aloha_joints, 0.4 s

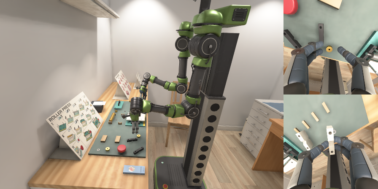R joints 19 -12 117 39 -95 107, 401 -256 946, 1 -1 -100, -48 -88 0, 9, tips 0 -12 144, 12 14 146, -12 14 146. L joints 10 -5 108 41 -98 101, 442 213 932, 0 -1 -100, 24 -97 1, 37, tips 0 27 146, 12 -27 147, -12 -28 147. Torso joints 750. Base. Camera 378 1008 1510, 2 -93 -37, -100 -4 3
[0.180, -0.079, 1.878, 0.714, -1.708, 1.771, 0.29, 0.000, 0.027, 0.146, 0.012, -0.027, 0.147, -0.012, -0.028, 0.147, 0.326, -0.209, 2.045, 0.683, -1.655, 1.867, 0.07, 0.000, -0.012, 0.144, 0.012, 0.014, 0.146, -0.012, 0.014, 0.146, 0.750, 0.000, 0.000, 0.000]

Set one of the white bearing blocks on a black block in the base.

[0.259, -0.098, 1.824, 0.704, -1.681, 1.689, 0.18, 0.000, 0.021, 0.144, 0.012, -0.022, 0.146, -0.012, -0.021, 0.146, -0.033, -0.130, 2.109, 0.694, -1.746, 1.986, 0.00, 0.000, -0.002, 0.140, 0.012, 0.005, 0.143, -0.012, 0.005, 0.143, 0.750, 0.000, 0.000, 0.000]
